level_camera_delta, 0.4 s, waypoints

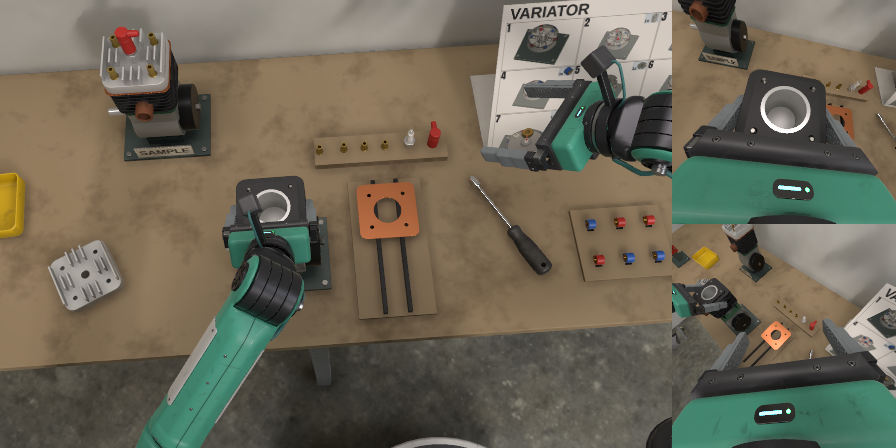R 235 751 443, -63 64 44, 57 -1 82, 110. L -105 910 379, -7 62 78, 100 0 8, 106. Base. Camera 1113, -1 93 37, 100 1 0

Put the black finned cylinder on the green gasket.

R500500499 L501524498500500500490 B500500500
